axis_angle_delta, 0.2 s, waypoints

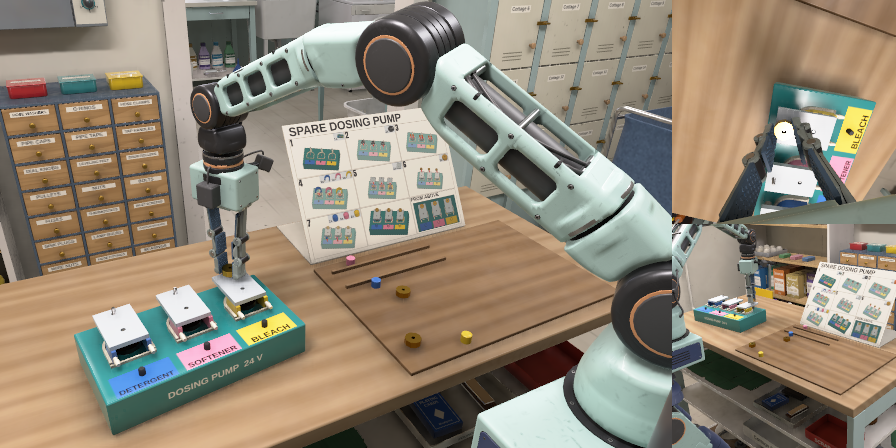R 601 277 119, 0 1 -100, -84 -55 0, 26. Base. Camera -208 512 635, 78 -42 -46, -47 -88 3

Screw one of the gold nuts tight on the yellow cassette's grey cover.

position: 0.0 0.0 -0.1; rotation: -0.02 0.01 -1.00 28.0; gripper: 1.6
